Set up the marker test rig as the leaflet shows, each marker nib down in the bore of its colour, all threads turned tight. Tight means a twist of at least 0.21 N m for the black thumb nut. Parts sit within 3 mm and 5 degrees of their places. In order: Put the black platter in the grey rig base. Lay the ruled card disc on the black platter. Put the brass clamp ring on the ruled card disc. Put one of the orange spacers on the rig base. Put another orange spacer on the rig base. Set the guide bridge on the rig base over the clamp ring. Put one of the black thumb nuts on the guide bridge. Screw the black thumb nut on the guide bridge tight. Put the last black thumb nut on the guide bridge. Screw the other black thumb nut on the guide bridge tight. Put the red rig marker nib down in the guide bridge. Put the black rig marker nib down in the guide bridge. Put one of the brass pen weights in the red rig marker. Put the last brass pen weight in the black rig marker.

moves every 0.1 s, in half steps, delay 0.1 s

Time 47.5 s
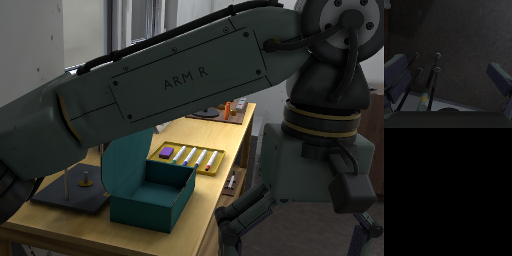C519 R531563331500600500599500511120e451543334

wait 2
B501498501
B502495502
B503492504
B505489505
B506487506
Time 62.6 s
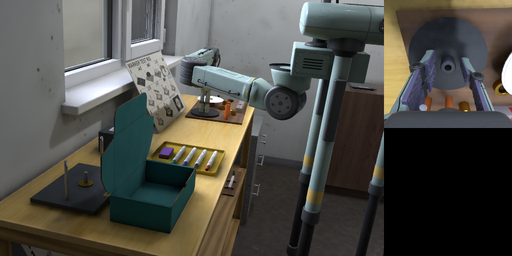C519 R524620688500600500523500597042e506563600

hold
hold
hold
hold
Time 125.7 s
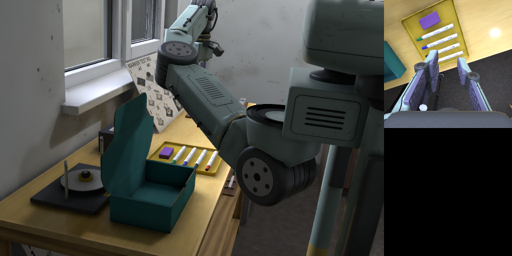C519 R509569564500600500558500582032e494539481

B500464500
B500462500
B500460500
B500458500
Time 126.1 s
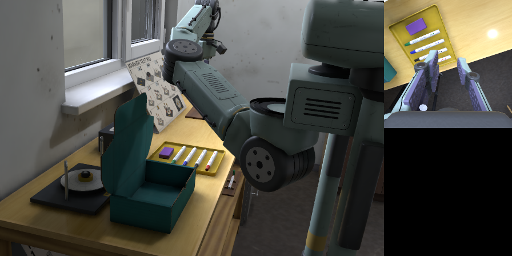C519 R513569578500600500558500582032e498539495

B501456500
B501454499
B501453499
B500454500
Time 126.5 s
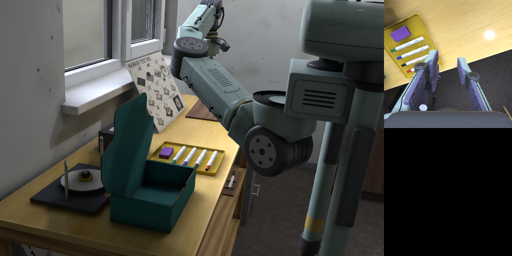C519 R517569596500600500558500582032e502539512

B500453500
B500453500
B501452500
B501453500
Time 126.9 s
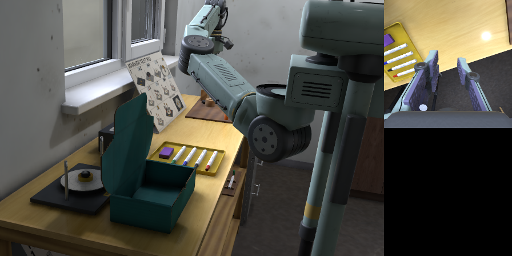C519 R522569615500600500558500582032e507539531

B500453500
B500454500
B500455500
B501457500
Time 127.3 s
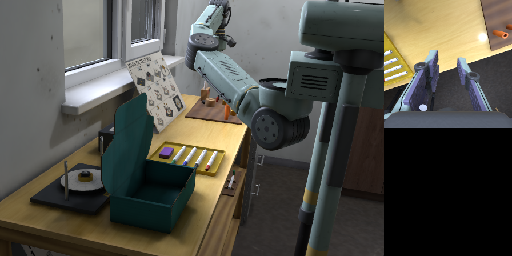C519 R526569634500600500558500582032e511539550

B500458500
B500461500
B500463500
B501466500
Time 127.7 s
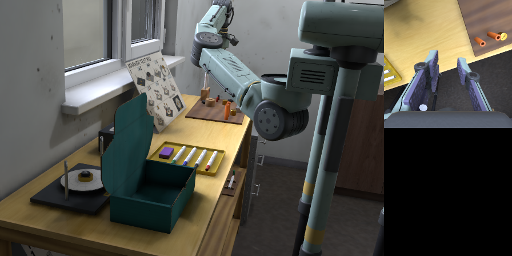C519 R530569648500600500558500582032e515539567

B501468500
B500470499
B500474499
B500477500
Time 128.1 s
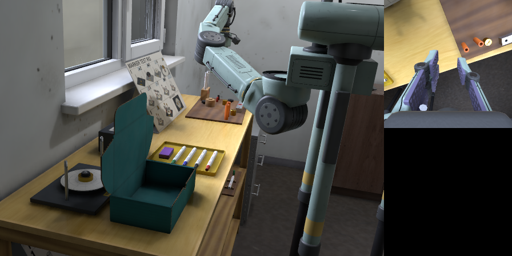C519 R533569663500600500558500582032e518539580

B500481500
B500484500
B500488500
B500491500
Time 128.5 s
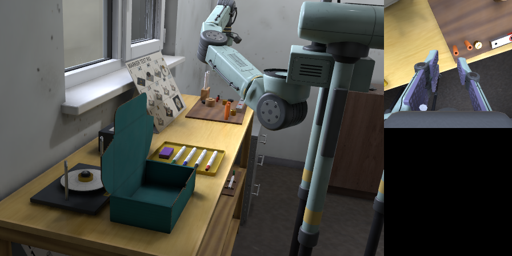C519 R536569671500600500558500581032e520539588

B500495500
hold
hold
R503512497
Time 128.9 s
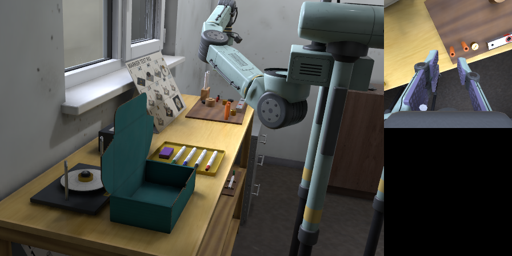C519 R536569674500600500558500581032e521539590

R512528497
R519556495
R527576492
R533594491e471542494
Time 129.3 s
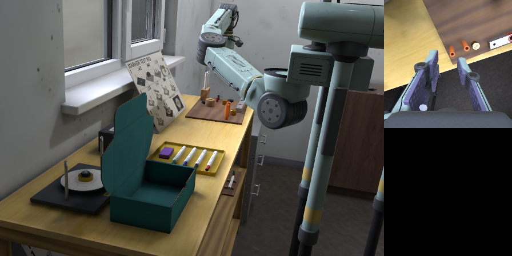C519 R538574673500600500558500581032e518542590

R535594490e476542494
R533586491e480540495
R529576492e485538498
R517550495e491524498
